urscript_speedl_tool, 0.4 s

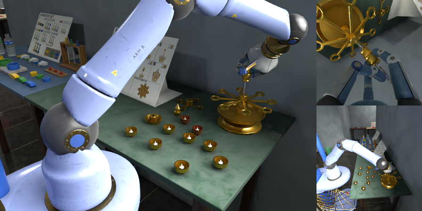R 303 294 846, -10 70 71, -10 -72 69, 30, tips 0 28 103, 20 5 150, -19 6 150. Base. Camera 500, 0 44 90, 100 0 0

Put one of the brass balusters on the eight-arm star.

speedl(in_tool([0.001, -0.076, 0.075, 0.00, 0.00, 0.00]), a=5)
rq_move(228)
set_thumb([0.000, 0.000, 0.000])
set_index([0.000, 0.000, 0.000])
set_middle([0.000, 0.000, 0.000])
set_base([0.000, 0.000, 0.000])
